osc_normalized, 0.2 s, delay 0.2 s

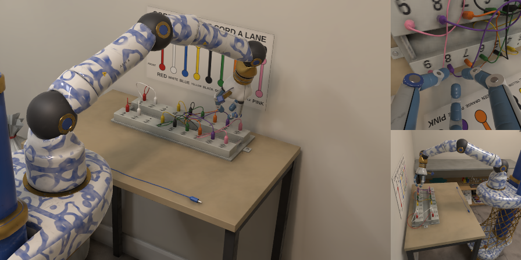R 675 -170 100, 22 34 -91, 59 70 40, 24, tips 0 -21 147, 17 10 147, -17 10 147. Base. Camera -830 -803 940, 78 39 -49, 47 -88 5

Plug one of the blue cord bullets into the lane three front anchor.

[-0.341, -0.063, -0.033, -0.156, 0.083, 0.157, 0.71, 0.000, 0.000, 0.000, 0.000, 0.000, 0.000, 0.006, -0.006, 0.001, 0.000, 0.000, 0.000]
